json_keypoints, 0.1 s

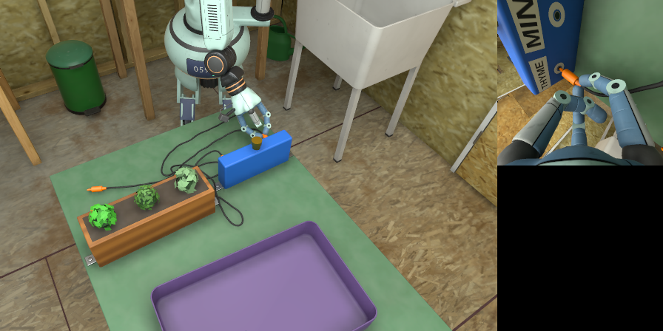R 452 190 851, 40 52 -76, -85 -10 -52, 15, tips 0 28 101, 12 0 144, -6 0 141. Base. Camera 1308 81 1723, -64 5 -77, 3 100 4
{"arm": {"points": [403.6, 128.3, 942.0, 466.6, 191.9, 860.2, 437.2, 188.6, 842.3], "thumb": [0.0, 28.2, 100.7], "index": [11.9, 0.0, 143.7], "middle": [-5.7, -0.3, 141.1]}, "base": [0.0, 0.0, 0.000]}

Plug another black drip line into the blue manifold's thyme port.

{"arm": {"points": [405.8, 129.5, 942.3, 468.3, 193.6, 860.8, 440.9, 190.6, 843.9], "index": [-2.6, -0.9, 137.3], "middle": [10.1, -3.4, 130.8]}, "base": [-0.1, 0.2, 0.000]}
